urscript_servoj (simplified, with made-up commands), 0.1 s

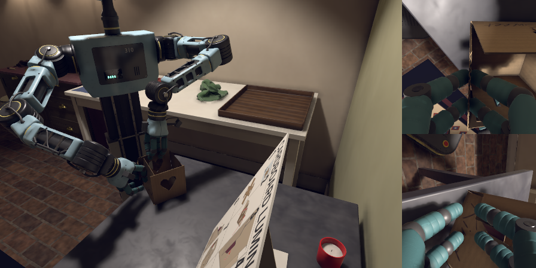R joints 60 32 -72 71 103 -82 -90, 480 -87 55, -31 52 -80, -41 69 60, 12, tips 19 -14 131, 19 14 130, -19 14 131, -19 -14 131. L joints 95 24 -108 104 89 -61 -100, 432 -6 104, 7 -21 -98, 100 1 7, 0, tips 18 6 130, 19 -5 130, -19 -6 130, -19 5 130. Torso joints 859. Base. Camera 1143 -197 567, -78 41 -47, 48 88 -3
right: servoj([1.0528, 0.5524, -1.2483, 1.2346, 1.7958, -1.4234, -1.5633])
right: rq_move(228)
right: set_thumb([0.019, -0.014, 0.131])
right: set_index([0.019, 0.014, 0.130])
right: set_middle([-0.019, 0.014, 0.131])
right: set_ring([-0.019, -0.014, 0.131])
left: servoj([1.6555, 0.4144, -1.8844, 1.8095, 1.5463, -1.0595, -1.7392])
left: rq_move(255)
left: set_thumb([0.018, 0.006, 0.130])
left: set_index([0.019, -0.005, 0.130])
left: set_middle([-0.019, -0.006, 0.130])
left: set_ring([-0.019, 0.005, 0.130])
set_torso([0.859])
set_base([0.000, 0.000, 0.0000])

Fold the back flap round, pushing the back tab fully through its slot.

right: servoj([1.0199, 0.6131, -1.2294, 1.3311, 1.7766, -1.3193, -1.4024])
right: rq_move(226)
right: set_thumb([0.019, -0.015, 0.131])
right: set_index([0.019, 0.015, 0.131])
right: set_ring([-0.019, -0.015, 0.131])
left: servoj([1.6465, 0.4109, -1.8899, 1.8003, 1.5437, -1.0542, -1.7437])
left: rq_move(254)
left: set_thumb([0.018, -0.007, 0.124])
left: set_index([0.019, 0.019, 0.114])
left: set_middle([-0.019, 0.021, 0.112])
left: set_ring([-0.019, -0.020, 0.113])
